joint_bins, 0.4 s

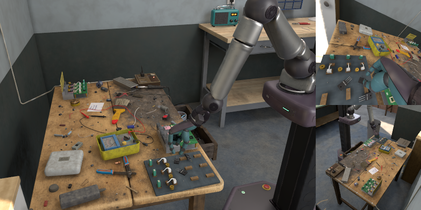R joints -15 50 -10 111 29 -18 17, 569 33 58, 12 19 -97, 84 -54 -1, 4, tips 15 33 124, 15 61 125, 7 44 74, -10 40 66, -21 39 59. Torso joints 692. Base. Camera 860 867 714, -22 -86 -46, -97 25 -1

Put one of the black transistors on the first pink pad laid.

129 128 128 128 127 127 129 12 128 128 128 128 128 128 128 128 128 128 128 128 128 128 128 128 128 128 128
